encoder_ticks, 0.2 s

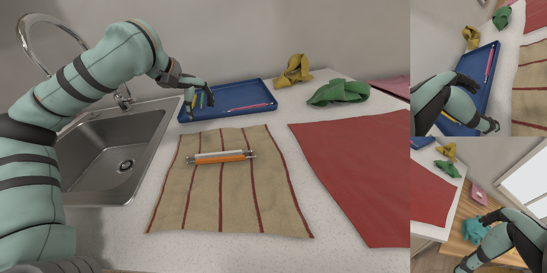R joints 104 104 -22 114 155 -135 95, 437 -324 1085, 0 0 -100, 100 0 0, 81, tips 13 -10 103, 18 89 104, 3 90 105. L joints 119 96 -67 114 121 -87 60, 559 266 970, 0 -1 -100, -97 26 0, 65, tips 13 -1 105, 17 -79 106, 3 -78 105. Torso joints 68. Base. Head 32 20. Camera 283 49 1156, 60 50 -63, 49 -85 -21
3234,3231,1799,3350,3810,516,3131,81,13,-10,103,18,89,104,3,90,105,3402,3144,1283,3346,3421,1057,2733,65,13,-1,105,17,-79,106,3,-78,105,68,0,0,2048,2411,2276

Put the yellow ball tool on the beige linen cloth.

3234,3230,1799,3350,3810,515,3131,81,13,-10,103,18,89,104,3,90,105,3380,3148,1292,3309,3445,1086,2624,60,13,-4,105,17,-76,106,3,-76,105,68,0,0,2048,2410,2278
